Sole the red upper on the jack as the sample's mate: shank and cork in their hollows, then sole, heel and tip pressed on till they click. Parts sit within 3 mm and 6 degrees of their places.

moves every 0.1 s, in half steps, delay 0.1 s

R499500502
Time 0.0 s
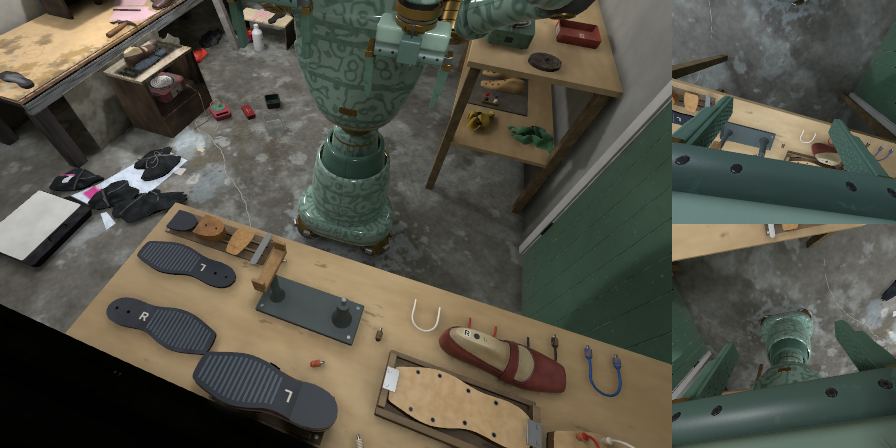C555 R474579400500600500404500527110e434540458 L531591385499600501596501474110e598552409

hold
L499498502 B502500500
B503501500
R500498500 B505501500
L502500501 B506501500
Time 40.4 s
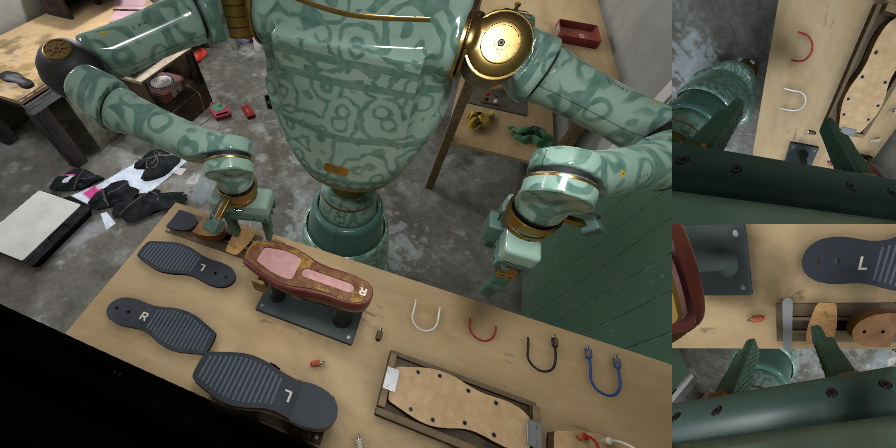C555 R459655349501600500402501517060e395577379 L569627317500600500467500406088e634583348

R497548503500530500500
R499524502500516500496
hold
R500500500500500500496
hold
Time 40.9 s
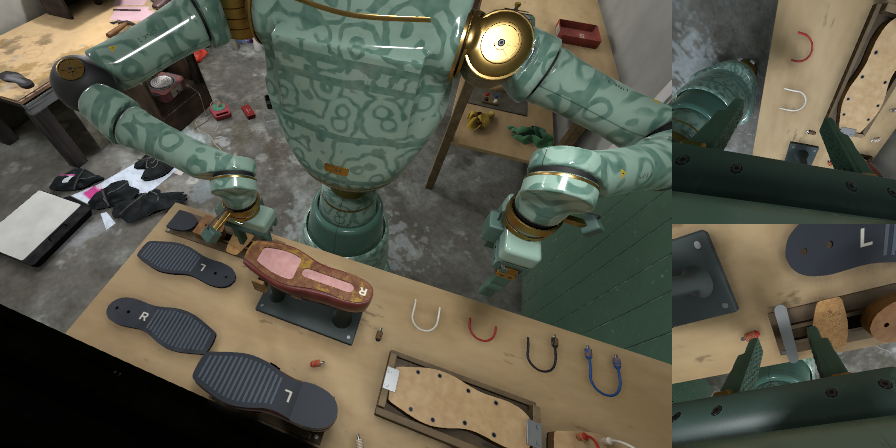C555 R459664350501600500406500535048e396584379 L569627317500600500467500406088e634583348

R500500500500500500496
R500498500
R500498500500500500496
hold
R500498500500500500496
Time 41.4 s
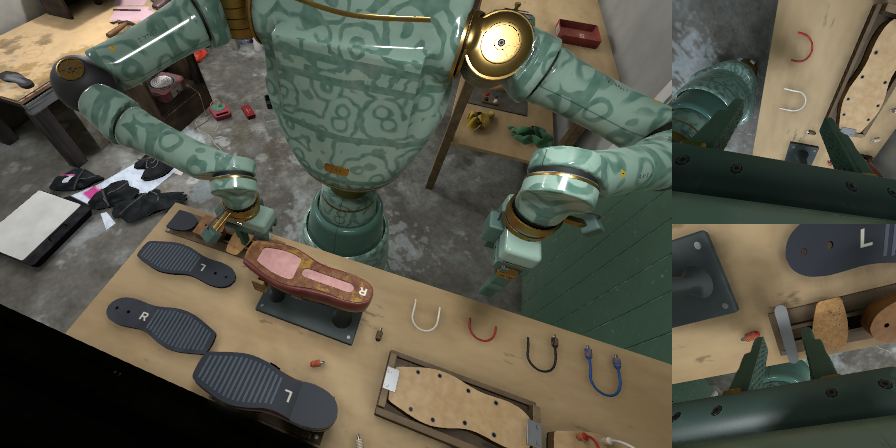C555 R459664350501600500406500535040e396584379 L569627317500600500467500406088e634583348

hold
R501500502500500500496
R501512504498498501500
R502528509498496501500
R502534509
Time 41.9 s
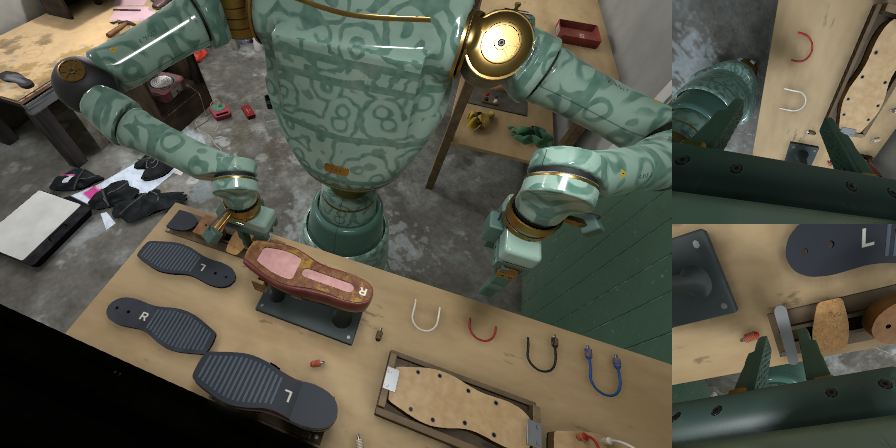C555 R459666350500600499406500534032e396585379 L569627317500600500467500406088e634583348

R500530506500498500500
R501528502
R500526500500500500497
R500516500500500500497
hold
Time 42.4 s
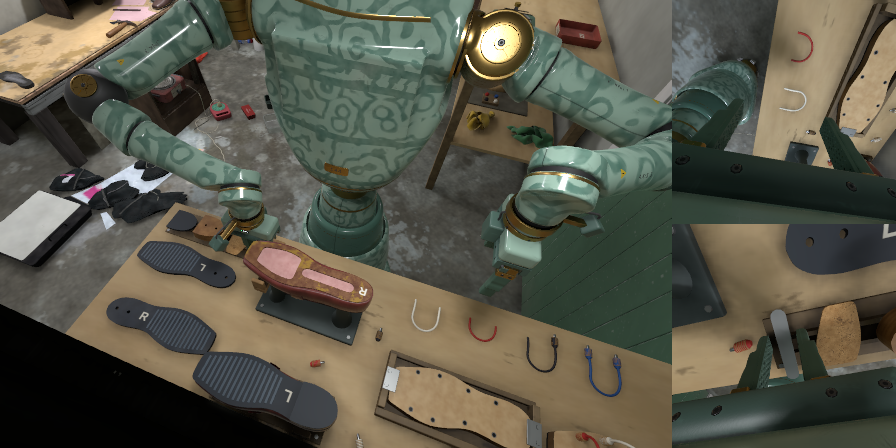C555 R459673351500600500406500533029e398590379 L569627317500600500467500406088e634583348

R500502500
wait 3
R500502500500500500496
hold
R502502501499500498496
hold
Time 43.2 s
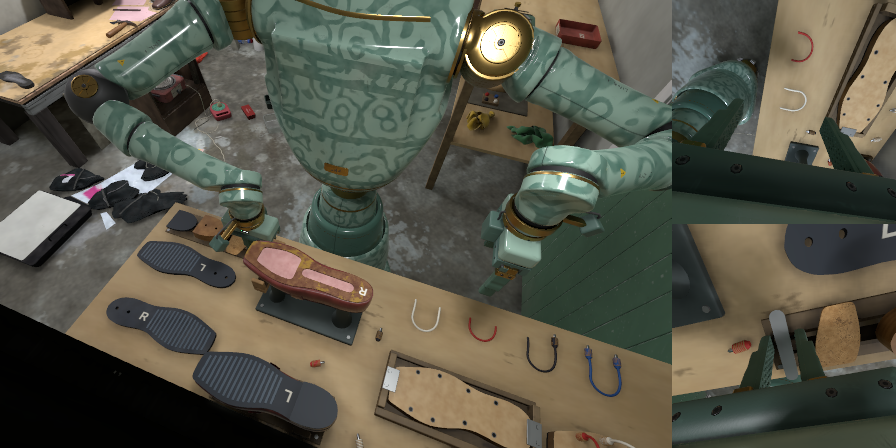C555 R459673351499600500406499533026e398590379 L569627317500600500467500406088e634583348

R502502501500500500496
hold
R502502499501500498496
hold
R500502500499500498496
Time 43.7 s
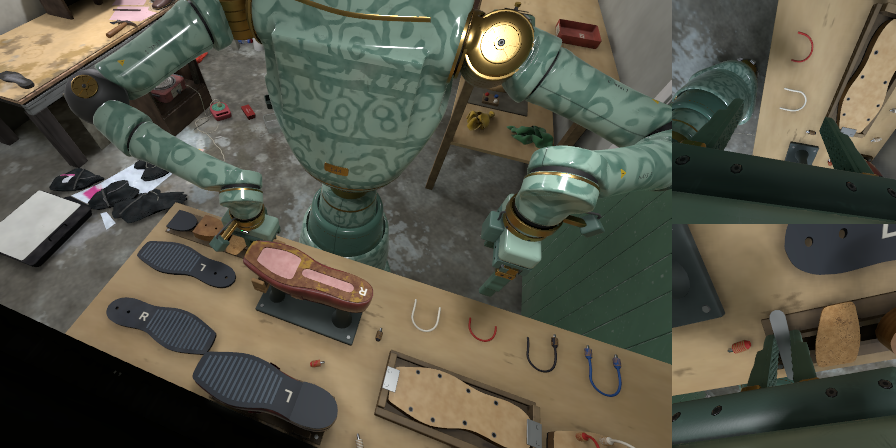C555 R459673351499600500406499533016e398590379 L569627317499600500467500406088e634583348

hold
hold
hold
R500480500
R502454501
R502426501
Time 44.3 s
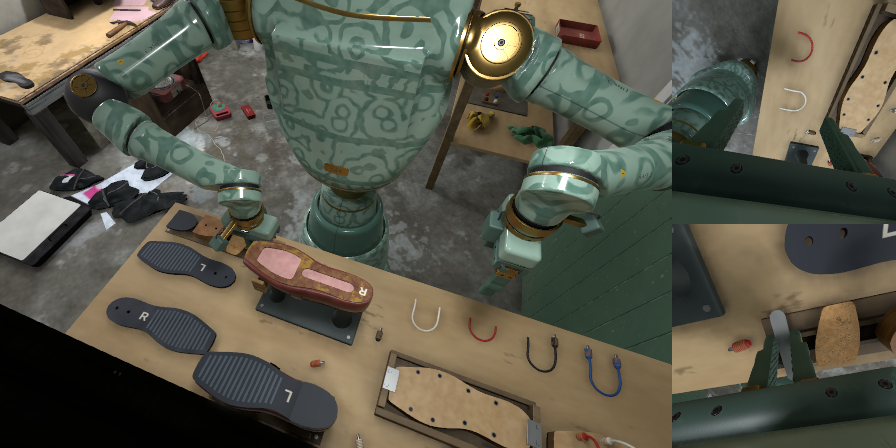C555 R459672351500600500405500533015e397590379 L569627317500600500467500406088e634583348

R500410500
R500398500502492501500
R500394500501482502500
R504392499499468502500
R507392496500456500500
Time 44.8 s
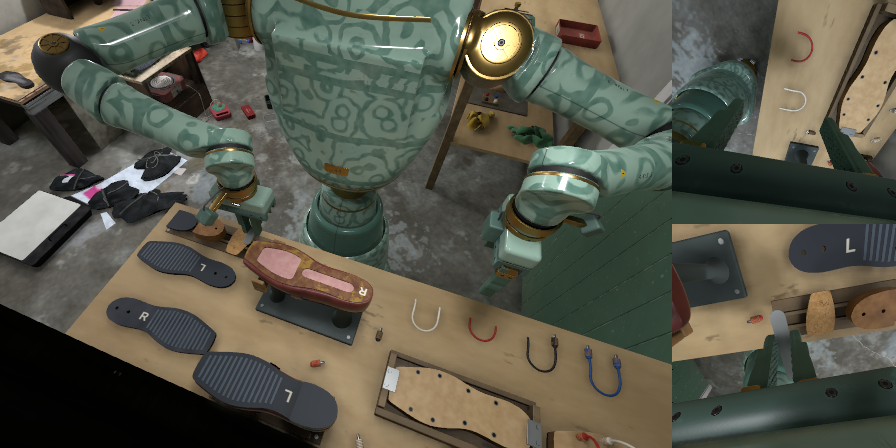C555 R459649351500600499404500527015e394574379 L569627317500600500467500406088e634583348

R513394489502452501500
R521396483501452502500e518444486
R532400474499450502500e527452478
R541408466500450500500e537452473
R552420454500452500500e553460461
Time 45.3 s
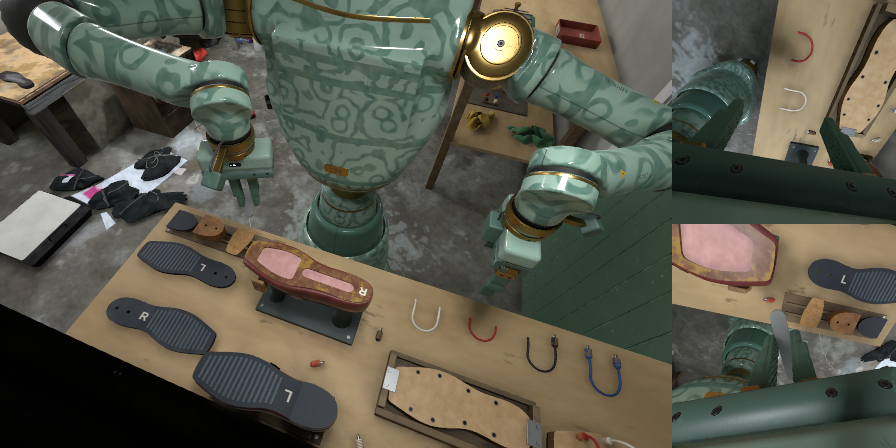C555 R463621347500600499401500485015e397558377 L569627317500600501467500406088e634583348

R563438445500452500500
R574464438500452500500
R577486432498454499500
R578510430498452499500
R577528432498452499500
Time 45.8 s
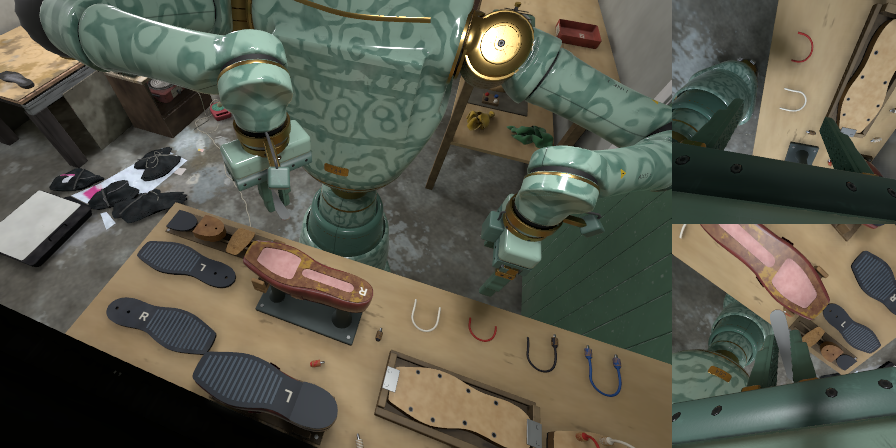C555 R481607332500600500417500444015e415552364 L569627317500600500467500406088e634583348

R572546435496452499500
R566558442496454499500
R553568452496456499500e563578474
R541570464498462499500
R525564476498468499500
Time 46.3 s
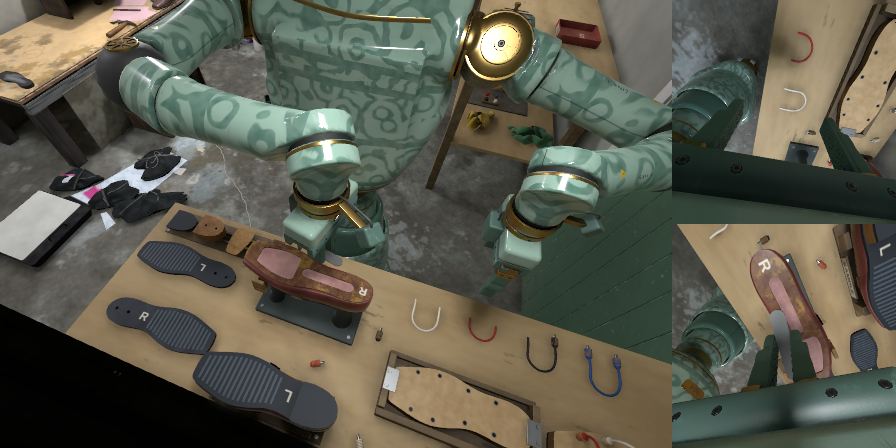C555 R499619316500600500448501414015e436567353 L569627317500600500467500406088e634583348

R512552487498476501500
R503530497
R500510500498496499500
hold
hold
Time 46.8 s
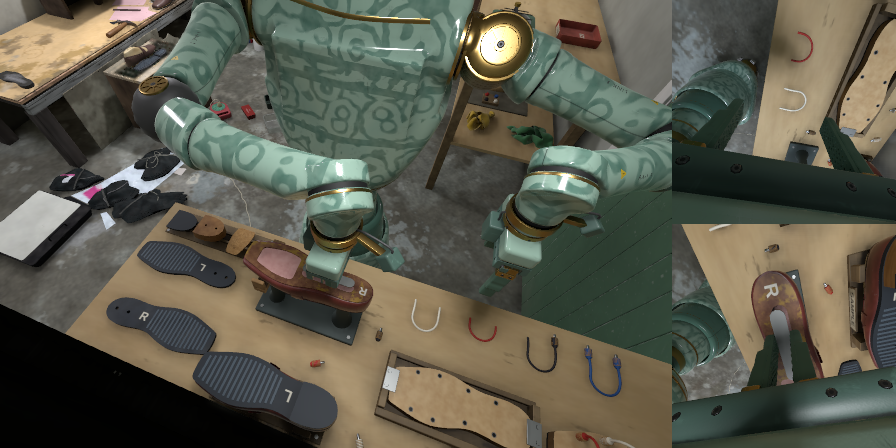C555 R502630313500600500465500406015e441577352 L569627317500600500467500406088e634583348

R499504502501502502500
R499508502
R500510500501500502500
R498510499
R500508500
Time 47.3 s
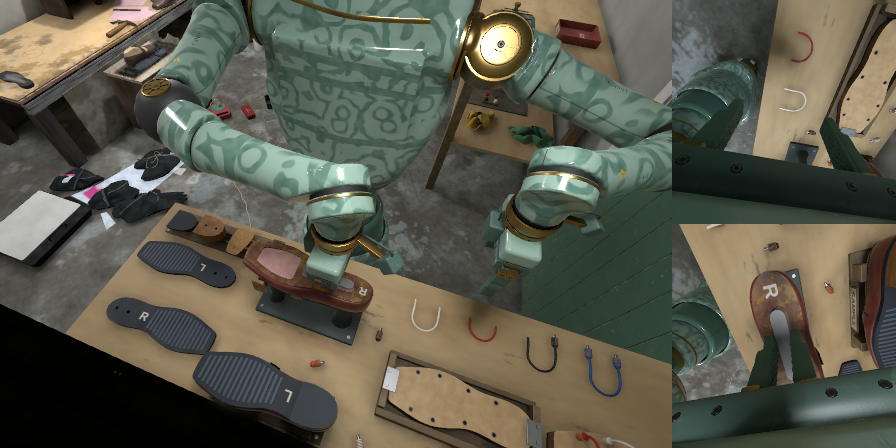C555 R502632313499600500464500407015e442578352 L569627317500600500467500406088e634583348

R499506502
hold
hold
R500500500
hold
hold
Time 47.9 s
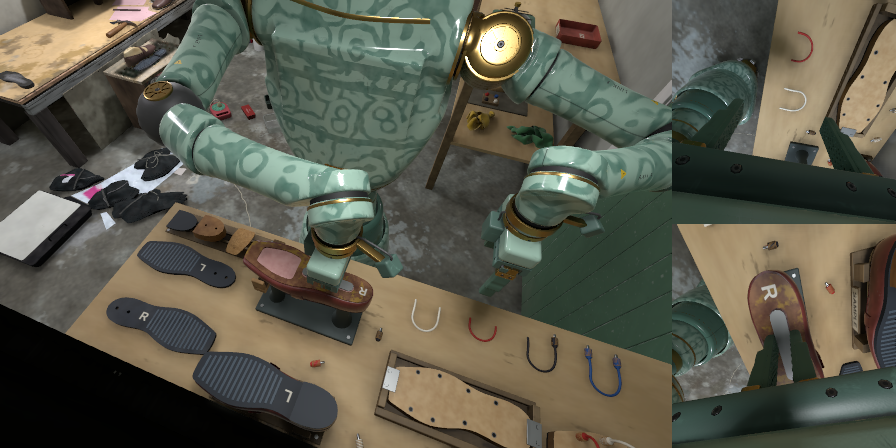C555 R502633313499600501465500406015e442579352 L569627317499600500467500406088e634583348

hold
R500500500499500502500
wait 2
R500498500500500500510
R500498500500500500509
hold
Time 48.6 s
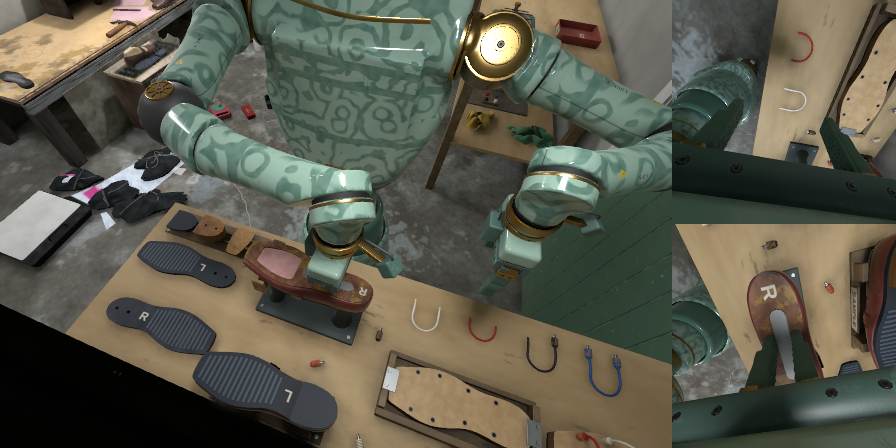C555 R502633313498600500465500406026e442578352 L569627317499600500467500406088e634583348

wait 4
R500496500
R499494502
hold
hold
hold
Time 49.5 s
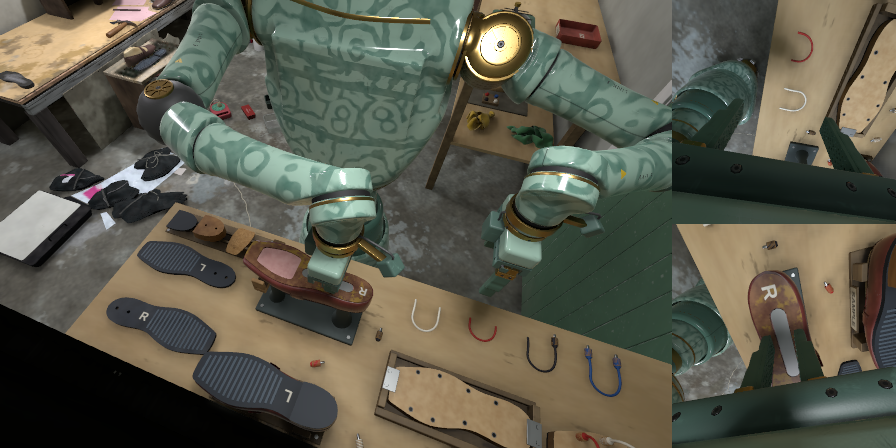C555 R502633313498600500465500406024e442578352 L569627317499600500467500406088e634583348

R498478501500494500534
R492456508500488500500
R475444524500476500500
R455446541500466500500
R437456555500458500500
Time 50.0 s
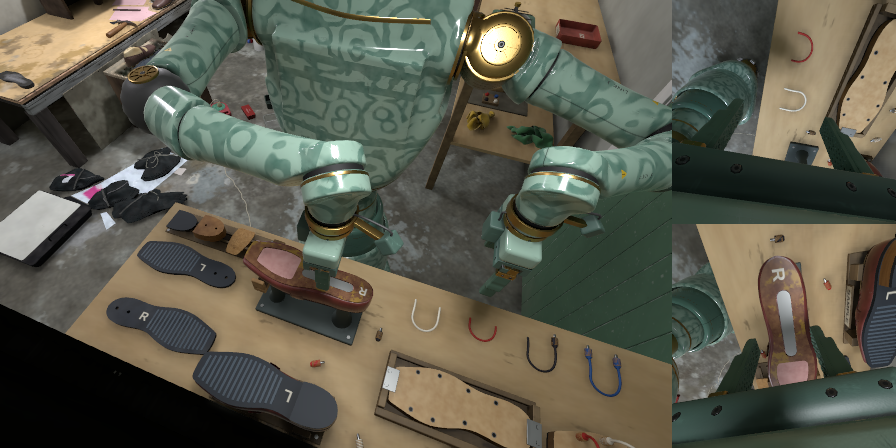C555 R499624316498600500477500403058e439573352 L569627317499600500467500406088e634583348

R426468564500456500500
R421484567502456501500e413508536
R419494569502454501500
R420506569502454501500
R422516570501454502500
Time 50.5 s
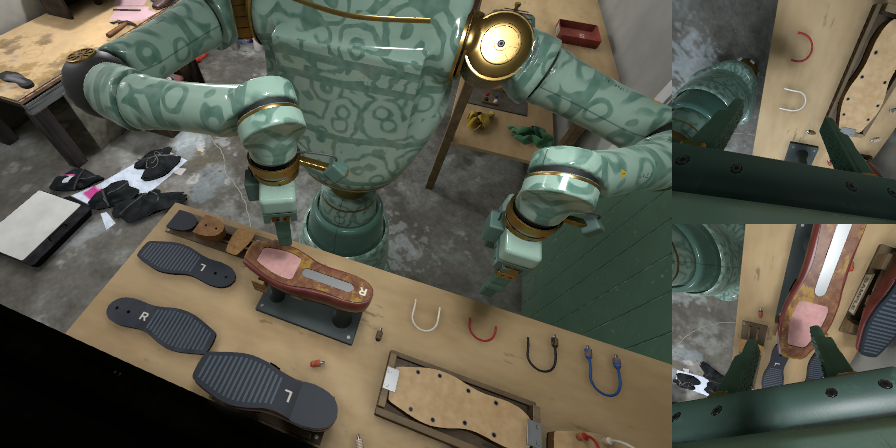C555 R479618332499600499517499401058e416573361 L569627317499600500467500406088e634583348

R422528570501454502500
R425538566502454501500e431552568
R429550561502454501500e440564573
R434560556501456502500e449568577
R440572552501454502500
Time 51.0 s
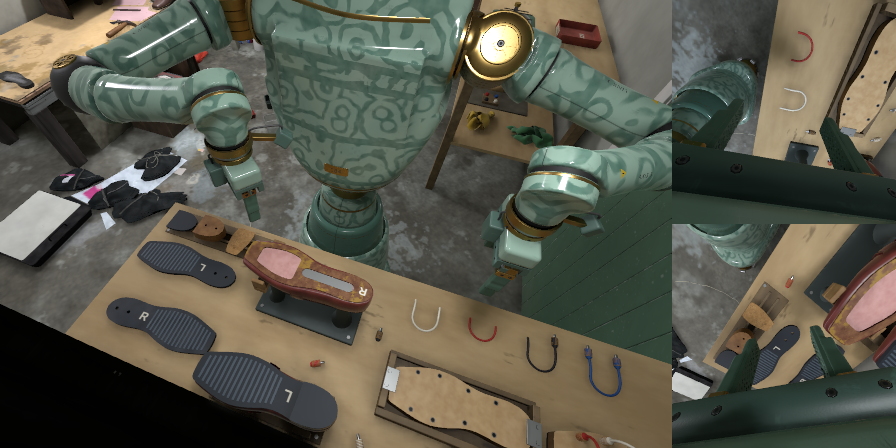C555 R460628349500600499556500417058e397584378 L569627317499600500467500406088e634583348

R450580544502454501500
R459590536502456501500
R467592528499456502500
R478590519499458502500
R487584511500464500500e514564554
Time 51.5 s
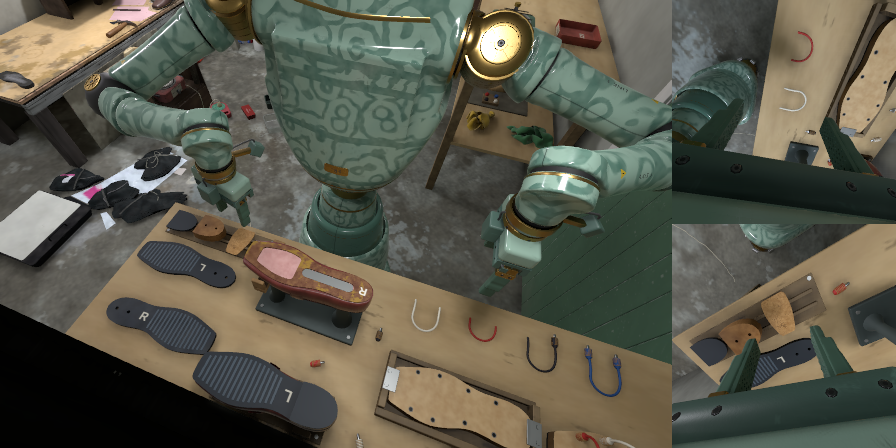C555 R448650359500600500585500447058e390604399 L569627317499600500467500406088e634583348

R492566506500472500500e516552540
R497550503498478499500
R500526500498488499500
hold
hold
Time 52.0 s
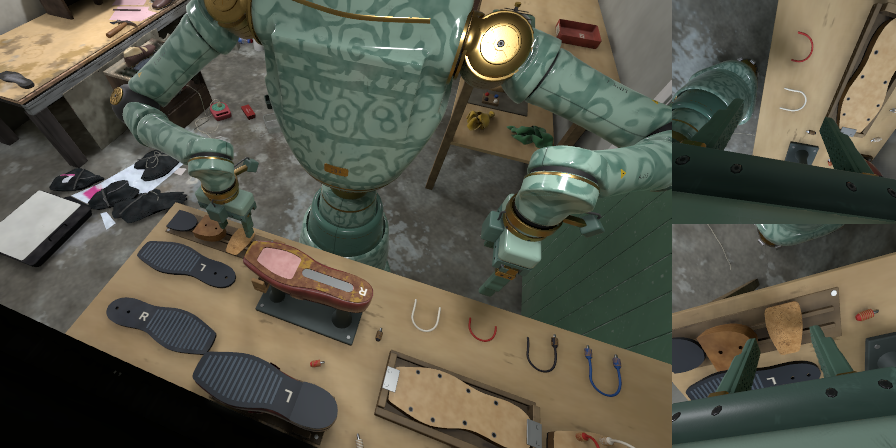C555 R447664360501600500593499464058e393615409 L569627317499600500467500406088e634583348

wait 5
R503516503499498502500
R507532506499496502500
R504536507500496500500
R501532504500498500500
R499528502
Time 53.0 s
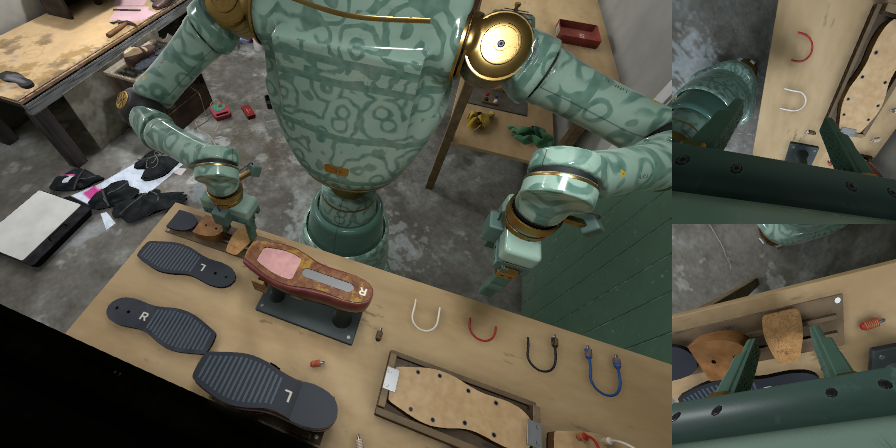C555 R448669361500600500594500466058e395618410 L569627317499600500467500406088e634583348

R502524501
R500514500
hold
hold
R499504502500500500496
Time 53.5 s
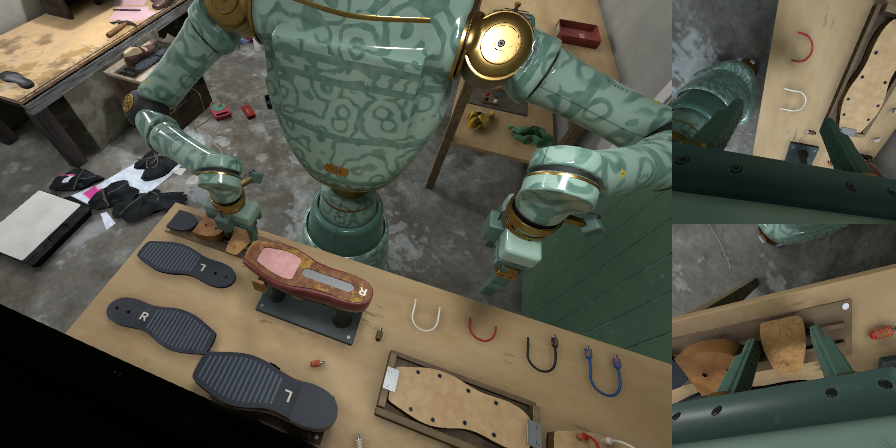C555 R448673361500600500594500467058e396620412 L569627317499600500467500406088e634583348

hold
R499504502500500500496
hold
R500504500500500500496
hold
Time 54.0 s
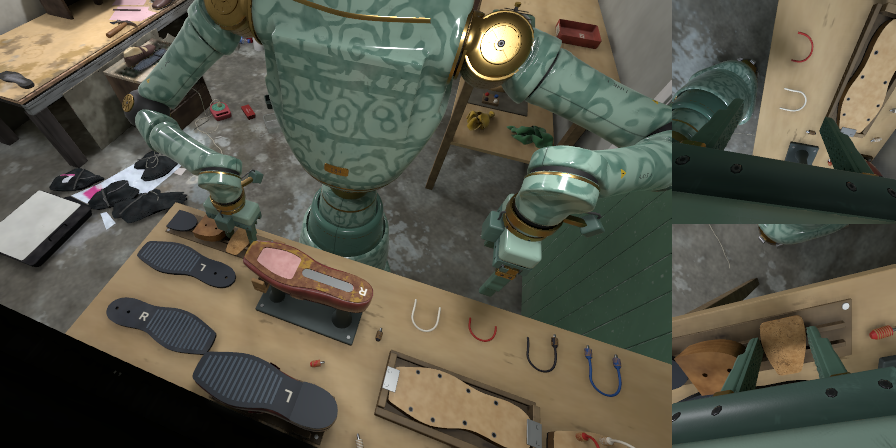C555 R448673361499600500594500467049e396620412 L569627317499600500467500406088e634583348

R500504500500500500496
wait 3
R499480502
R501454502500502500500
R502428501500512500500
R502412499501526498500
R505400495502542499500
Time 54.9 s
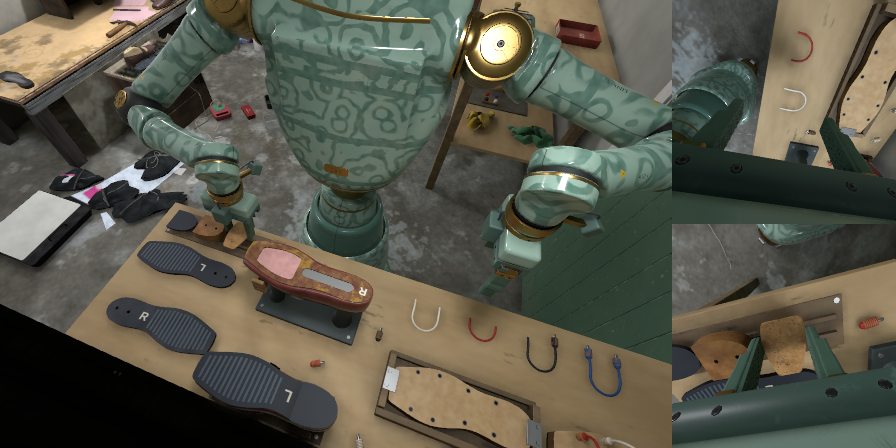C555 R448665361499600499593500463048e393616409 L569627317500600500467500406088e634583348

R509396490502556499500
R518398480502562499500
R527400470501564498500
R537410456501564498500
R547422445501564498500e532428415
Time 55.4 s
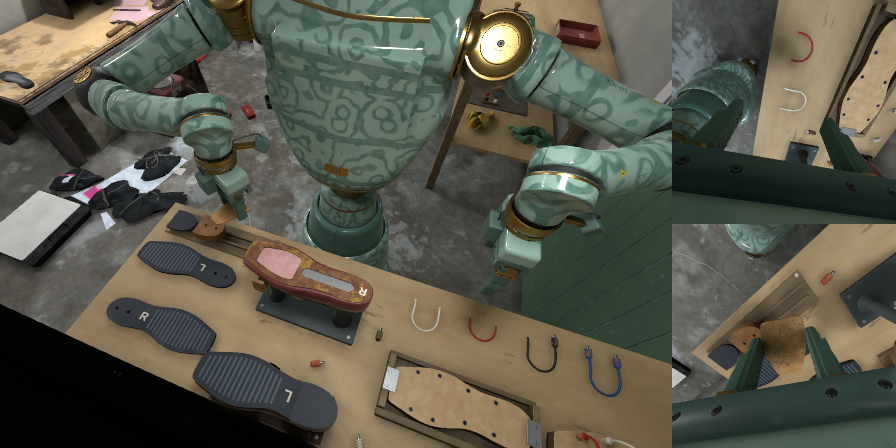C555 R451639357500600500565500424048e390596393 L569627317500600500467500406088e634583348

R556442433502564499500e547442415
R563462424501564498500e558454421
R567482417501564498500e566468427
R567498417499564498500e570484436
R563512424499560498500e569496447
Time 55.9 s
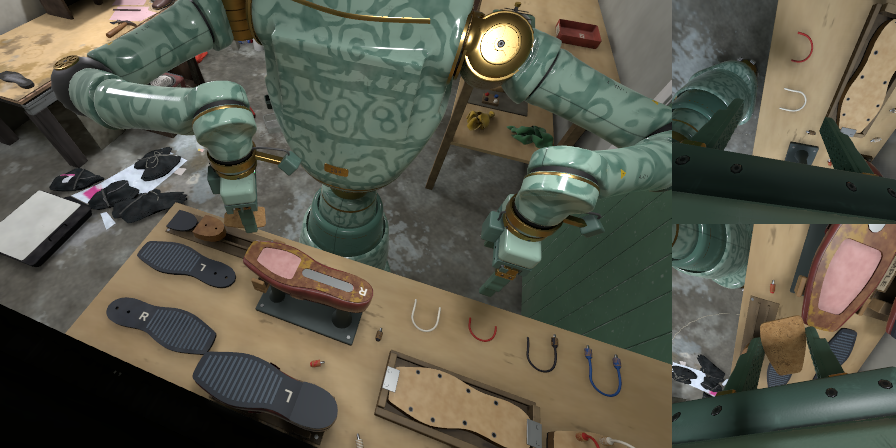C555 R466625338500600501511501401048e402581371 L569627317500600500467500406088e634583348

R556518433498552499500e562502457
R544520446498542499500
R532518461498532499500
R516510480499516498500
hold
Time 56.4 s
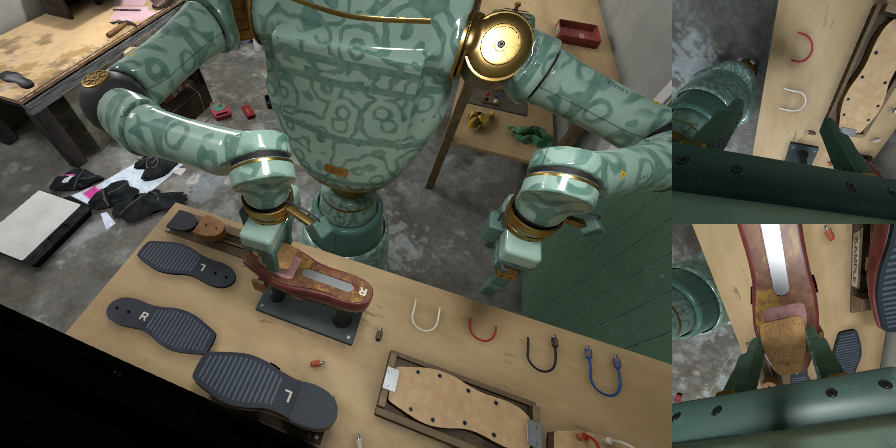C555 R479629322500600501468501405048e418580360 L569627317500600500467500406088e634583348

R500502500498500499500
hold
hold
R499504502503500503500
R499508504505500505500
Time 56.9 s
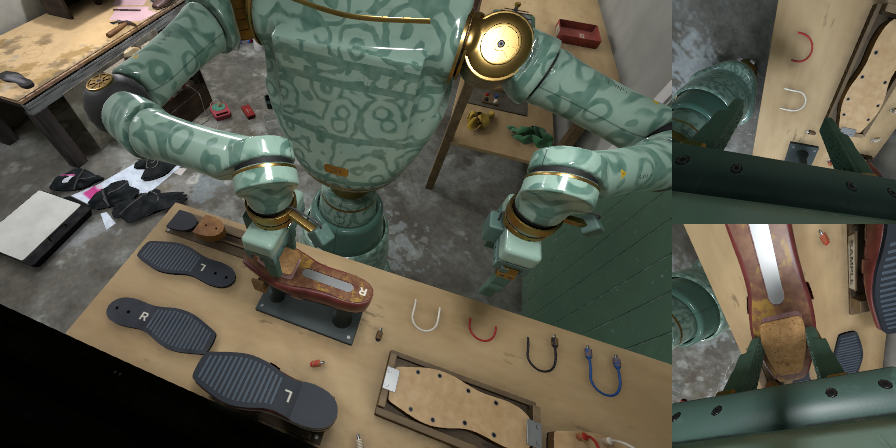C555 R480630321500600500466500406048e419581360 L569627317499600500467500406088e634583348

R499512502
R499512502
R499508502
R499506502
R500504500
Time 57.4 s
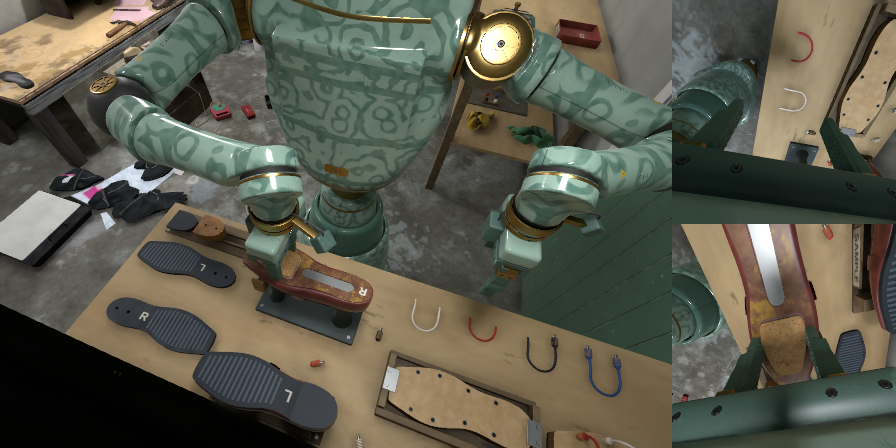C555 R480633322498600502466501406048e420582360 L569627317500600500467500406088e634583348

hold
hold
hold
R502498501
R502498501501502498500
hold
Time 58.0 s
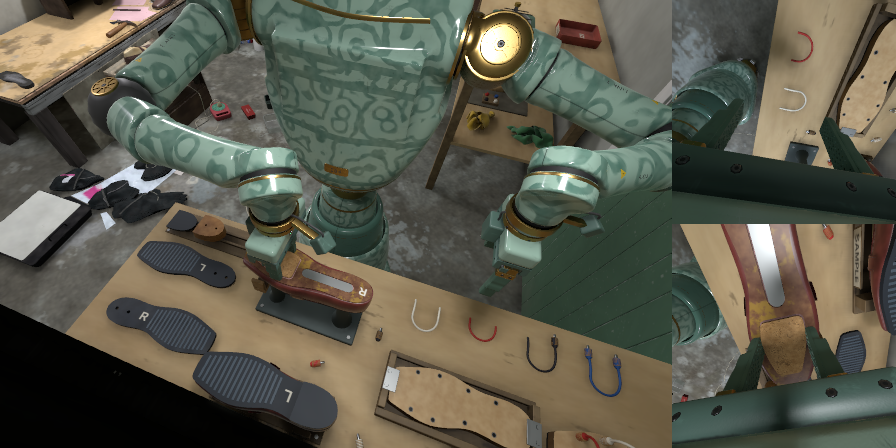C555 R480633321498600502466501406048e420582360 L569627317500600500467500406088e634583348

R500500500500500500500
hold
hold
R500498500500500500510
R499498502500500500509
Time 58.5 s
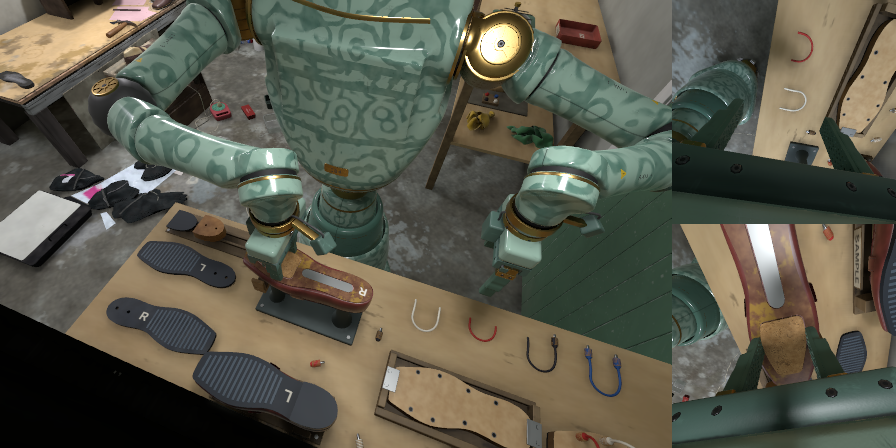C555 R480633321498600502465501406048e420582360 L569627317499600500467500406088e634583348

hold
hold
R500500500
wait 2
R500496500
R500494500
R499494502
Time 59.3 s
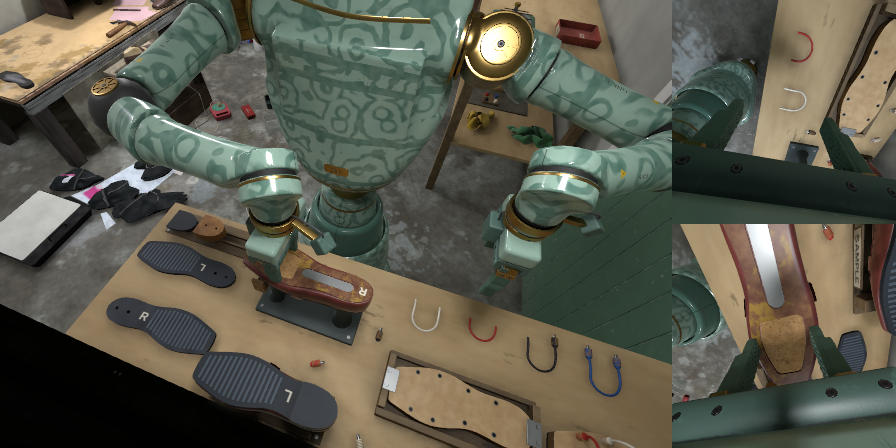C555 R480633321498600502465502406057e420582360 L569627317500600500467500406088e634583348

hold
hold
hold
R498478499500500500511
R492456500
R468450497500498500500
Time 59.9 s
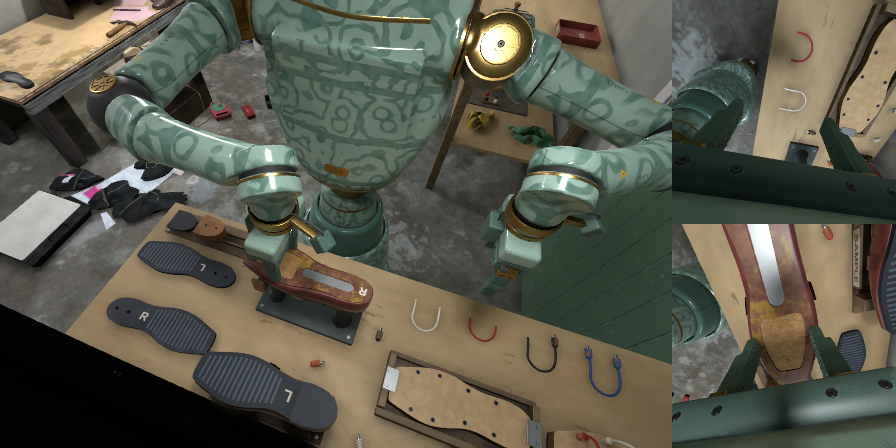C555 R480631321498600502465502406062e420580360 L569627317500600500467500406088e634583348

R438462493
R413486490500498500500
R403510490498496499500e443526540
R401526489498496499500
R402534487
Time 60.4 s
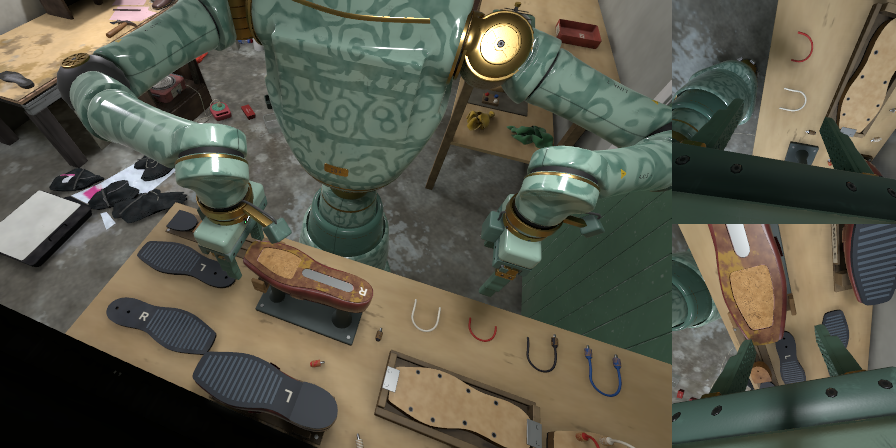C555 R463624319499600502468501405068e409577366 L569627317499600500467500406088e634583348

R404540488500498500500
R408546489500496500500
R410550489498496501500
R412550488498496501500
R412554488
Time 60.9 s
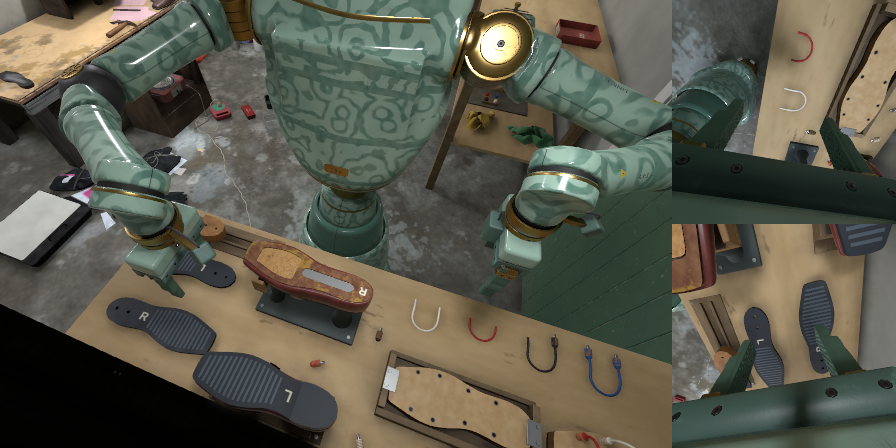C555 R438636316500600501471501404068e399587376 L569627317499600500467500406088e634583348

R414558488498498499500
R415560491498498499500
R422560491498496501500
R430562491
R442560492498498501500
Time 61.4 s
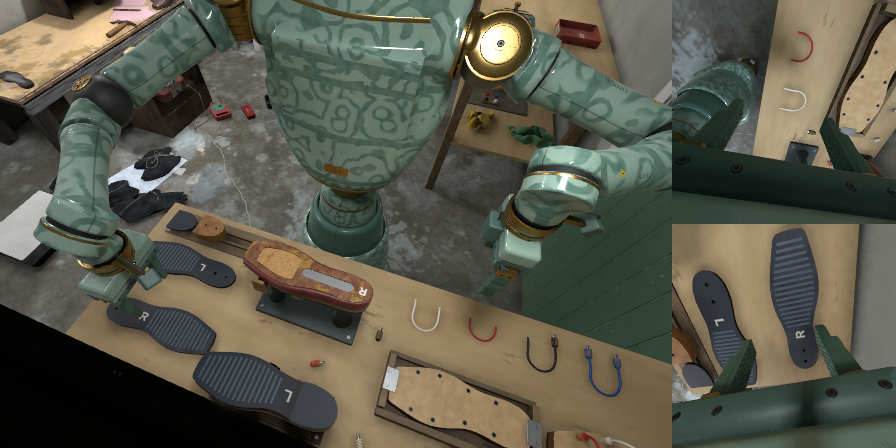C555 R415651313500600501473501404068e396596383 L569627317499600500467500406088e634583348

R460552493498498499500
R478542496
R492522498
hold
hold
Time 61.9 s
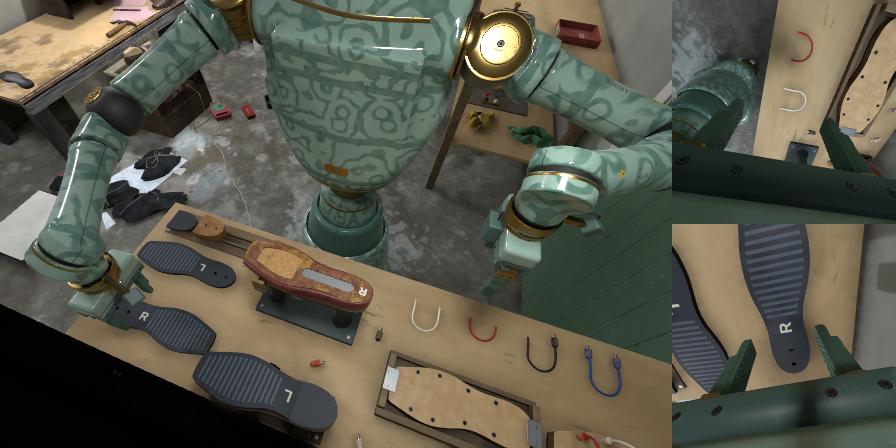C555 R406664312501600500475501403068e398601384 L569627317500600500467500406088e634583348

hold
R498522499499498502500
R496542499
R498546501
R498538501
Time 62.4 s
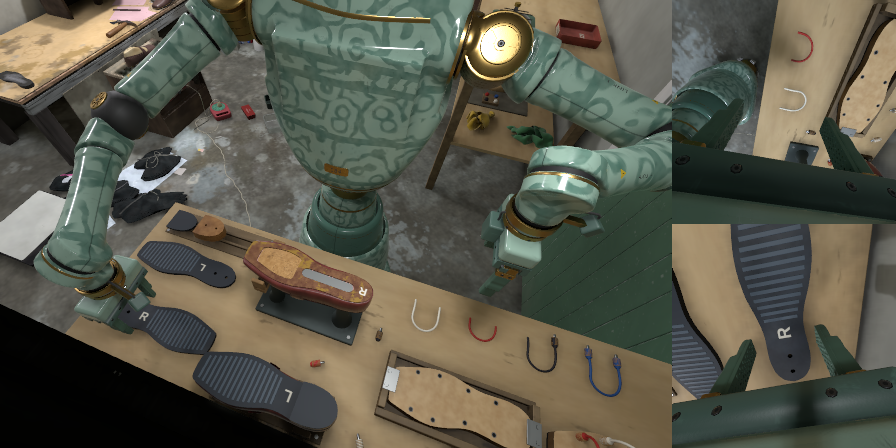C555 R405669312500600500476500403068e400603383 L569627317500600500467500406088e634583348

R499534502
R500530500
R500516500
hold
hold
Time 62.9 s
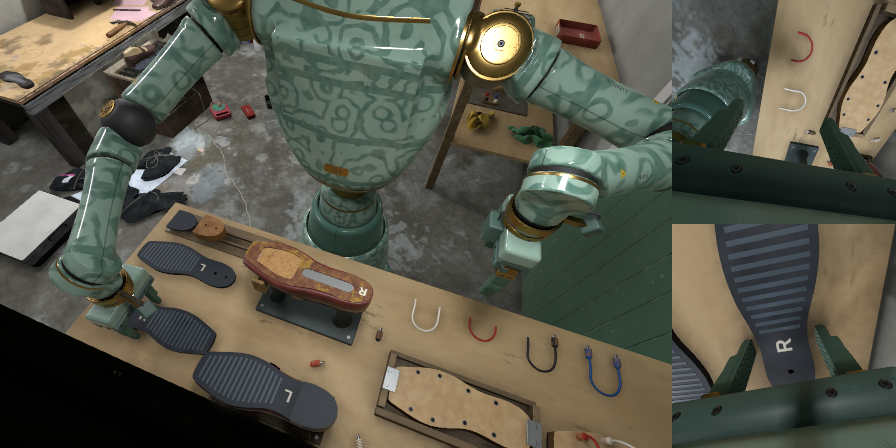C555 R405677312500600500476500403068e402606383 L569627317500600500467500406088e634583348

R499500502498500499495
hold
R500500500500500500495
hold
R502500501500500500495
hold
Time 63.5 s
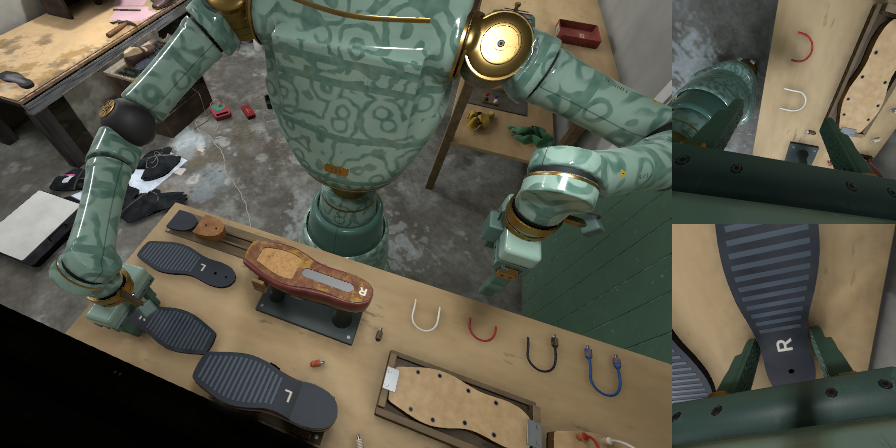C555 R405677312500600500476500403058e402606383 L569627317500600500467500406088e634583348

R500500500500500500495
hold
hold
R500500500500500500495
hold
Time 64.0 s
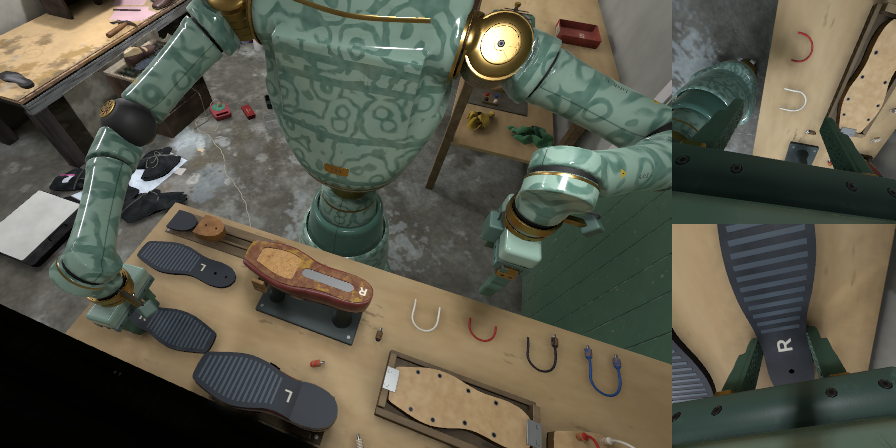C555 R405677312500600500476500403050e402606383 L569627317499600500467500406088e634583348

hold
R500500500498500499495
hold
R500500500500500500505
hold
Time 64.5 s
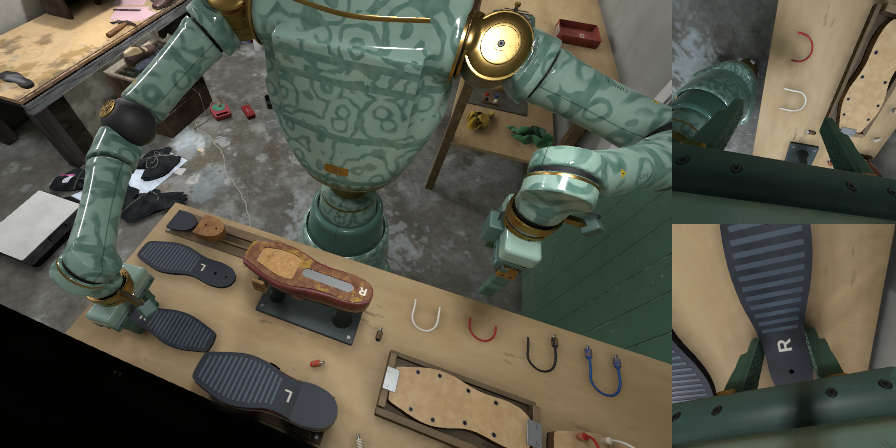C555 R405677312500600500476500403047e402606383 L569627317499600500467500406088e634583348

R500500500499500502505
hold
hold
R499476502500500500505
R499450502
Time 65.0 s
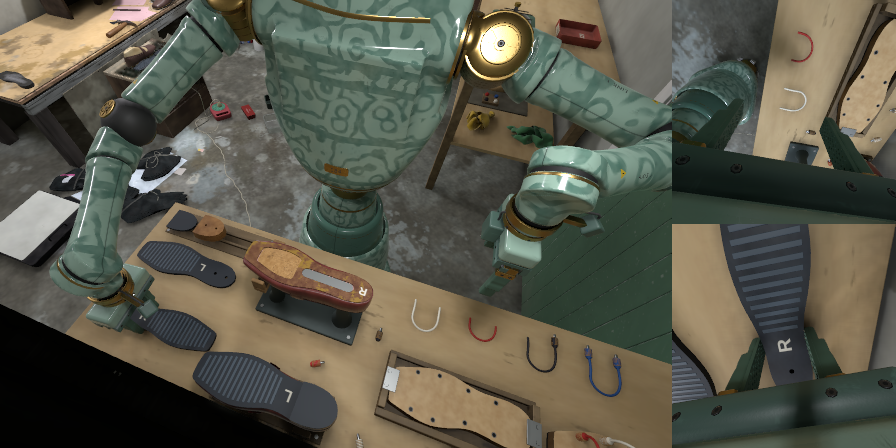C555 R405676312500600500476500403046e402606383 L569627317500600500467500406088e634583348

R500422500498496499500
R502408501500488500500
R506404502500468500500
R514408502502446501500
R522410504502434501500
